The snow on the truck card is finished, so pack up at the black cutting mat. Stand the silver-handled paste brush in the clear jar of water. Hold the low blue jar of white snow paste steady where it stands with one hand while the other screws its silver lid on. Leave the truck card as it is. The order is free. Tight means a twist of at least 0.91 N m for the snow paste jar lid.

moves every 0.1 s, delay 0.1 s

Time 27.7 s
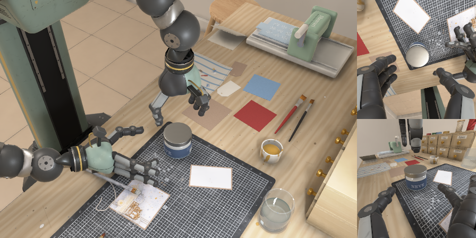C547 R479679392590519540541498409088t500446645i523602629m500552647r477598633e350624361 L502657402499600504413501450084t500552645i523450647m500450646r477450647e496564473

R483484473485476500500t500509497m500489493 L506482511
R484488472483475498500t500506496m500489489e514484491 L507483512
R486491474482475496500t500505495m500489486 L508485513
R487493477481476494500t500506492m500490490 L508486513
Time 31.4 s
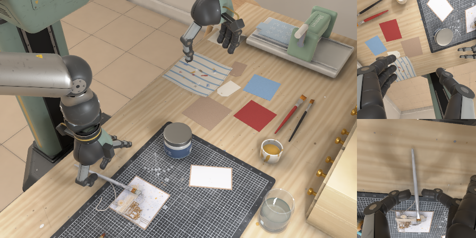C547 R452691380500600500544500590019t500480629i523603629m500517631r477603629e391585355 L519632428499600504413501450084t500552645i523450647m500450646r477450647e504544500

R500508501
hold
hold
hold
Rt500502500m500498500
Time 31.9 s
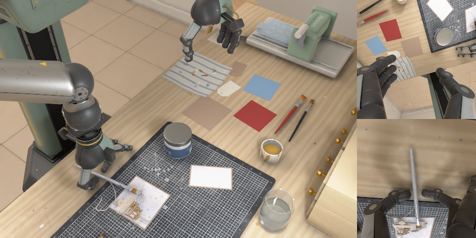C547 R452694380500600500544500590019t500481629i523603629m500517630r477603629e392588355 L519632429499600504413501450084t500552645i523450647m500450646r477450647e504544500

Rt500505500m500495500
hold
Rt500504500m500495500
Rt500503500m500495500
Rt500503500
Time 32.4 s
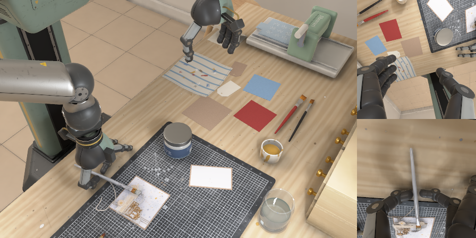C547 R452694380500600500544500590010t500485628i523603629m500512630r477603629e392588355 L519632429499600504413501450084t500552645i523450647m500450646r477450647e504544500

Rt500503501m500496501
Rt500499500m500500501
Rt500500499i500498501m500497498r500498502
Rt500501498i500494505m500496497r500495505
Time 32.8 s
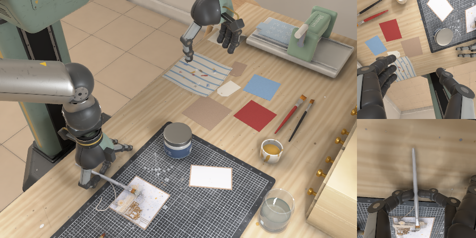C547 R452694380500600500544500590005t500487629i523603629m500509631r477603629e392588355 L519632429499600504413501450084t500552645i523450647m500450646r477450647e504544500

R499500501i500494505r500494505
Rt500503499i500494505m500496498r500494505
Ri500494505m500496499r500494505
Ri500494505r500494505
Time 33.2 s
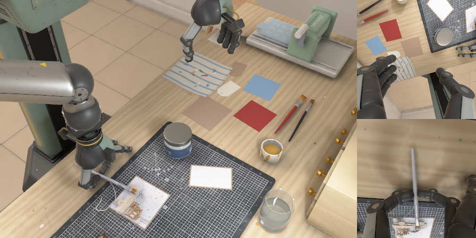C547 R452694380500600501544499590004t500486628i523599632m500508629r477599632e392588355 L519632429499600504413501450084t500552645i523450647m500450646r477450647e504544500

Ri500494505r500494505
R499499500i500494505m500495498r500493505
R499496500i500494505
R499492500
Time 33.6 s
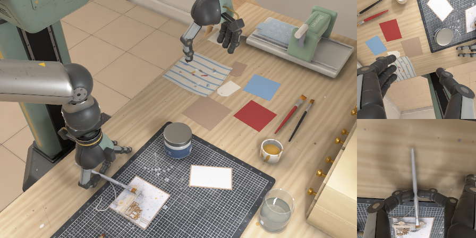C547 R452694380500600501544499590004t500487628i523598634m500508630r477597634e391588355 L519632429499600504413501450084t500552645i523450647m500450646r477450647e504544500

R499488501t500503499i500495504r500494504
R500484501r500494504
R501477501
R504468499500501500500m500495497r500496502e498483503
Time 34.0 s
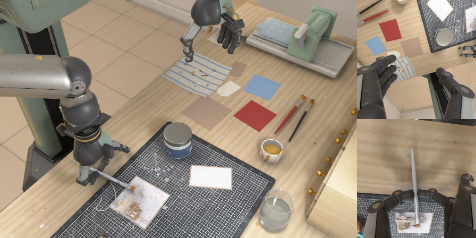C547 R452689380500600501544500590003t500487628i523592638m500508630r477590639e390586355 L519632428499600504413501450084t500552645i523450647m500450646r477450647e504544500

R512459495503504499500e498480504
R522454490507509498500r500498501
R534457484512516497500r500496502
R541465481515521496500
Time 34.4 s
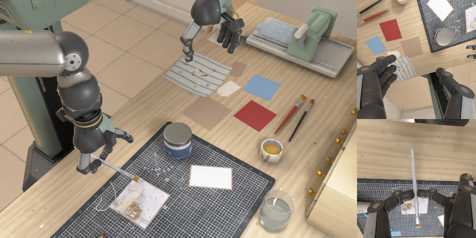C547 R457673377502600505550495587003t500487628i523591638m500508630r477586641e388578356 L519632429499600504413501450084t500552645i523450647m500450646r477450647e504544500

R543473482516524497500
R542478484516526498500
R542481485516527498500e522504503
R539484486515526499500
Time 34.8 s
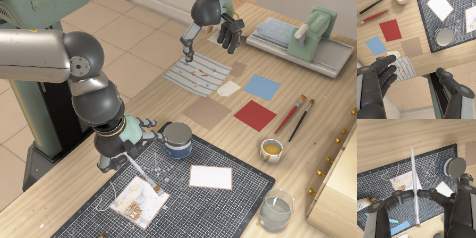C547 R476661370511596526576475560003t500487628i523591638m500508630r477582643e395578357 L519632428499600504413501450084t500552645i523450647m500450646r477450647e504545500

R539485487515527499500
R539486488514528499500
R538487488514528500500
R537487489514527500500
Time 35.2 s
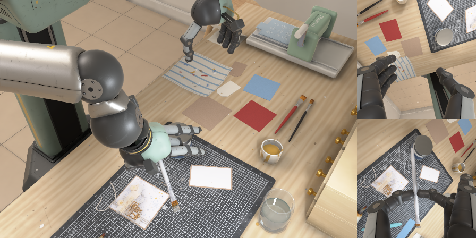C547 R494654364525588539592466518003t500487628i523591638m500508630r477582643e404581359 L519632428499600504413501450084t500552645i523450647m500450646r477450647e504544500

R538487490514527499500
R537487490514527498500
R536487490514528498500
R536488491515528497500
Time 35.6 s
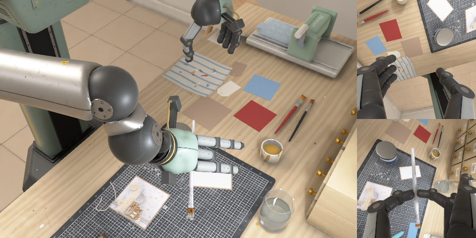C547 R511649359542579544590467473003t500487628i523591639m500508630r477582643e411587361 L519632429499600504413501450084t500552645i523450647m500450646r477450647e504544500

R537488492515527496500
R537488492515527495500
R537487493515527494500
R536489493515526493500e502522501
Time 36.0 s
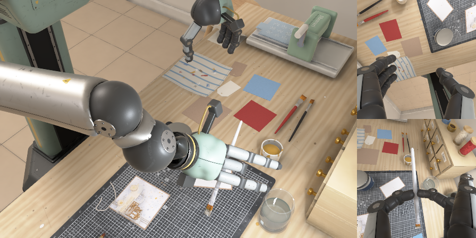C547 R528644355562568539570474433003t500487628i523591639m500508630r477582643e414595361 L519632428499600504413501450084t500552645i523450647m500450646r477450647e504544500

R537489494515526491500e502525501
R537489495515525490500e504526503
R536491496515523489500
R534494497513521488500
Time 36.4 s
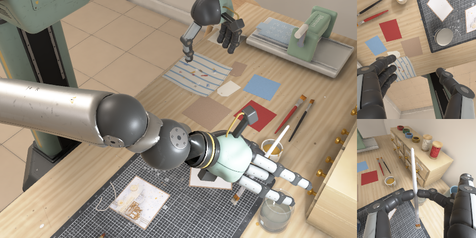C547 R544640352581553525537487408003t500487628i523591639m500508630r477582643e415605362 L519632428499600504413501450084t500552645i523450647m500450646r477450647e504544500

R529498498510517490500
R522500500507512492500
R512500502503506495500
R503500502
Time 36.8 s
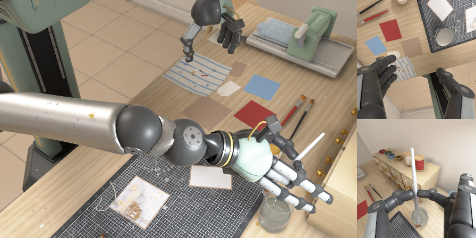C547 R558638350592538511512500401003t500487628i523591639m500508630r477582643e418615365 L519632428499600504413501450084t500552645i523450647m500450646r477450647e504544500

hold
hold
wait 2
R500498502
hold
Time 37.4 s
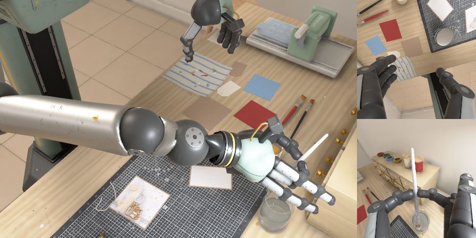C547 R558638351593536510510500401003t500487628i523591639m500508630r477582643e419616365 L519632429499600504413501450084t500552645i523450647m500450646r477450647e504544500

hold
R499499502
hold
R501500502
R512503503
R522509504
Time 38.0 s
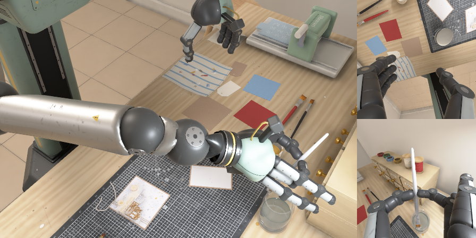C547 R559638351593536510510500401003t500487628i523591639m500508630r477582643e419616366 L519632429499600504413501450084t500552645i523450647m500450646r477450647e504544500

R520519504
R510528501 L500500502
R499533500
R492533499
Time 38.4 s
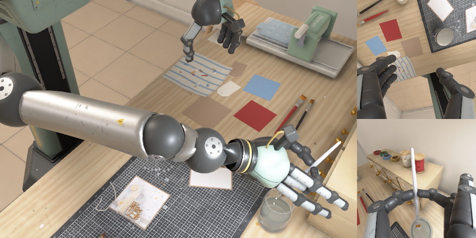C547 R566646352593536510511500401003t500487628i523591639m500508630r477582643e428617371 L520632429499600504413501450084t500552645i523450647m500450646r477450647e504544500

R489532500e495514501
R490530500
R491525500
R493519501
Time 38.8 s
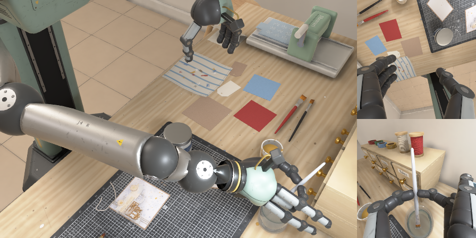C547 R563661351593536510511500401003t500487628i523591639m500508630r477582643e425624372 L519632429499600504413501450084t500552645i523450647m500450646r477450647e504544500

R496509501
hold
hold
Rt500502500m500494496
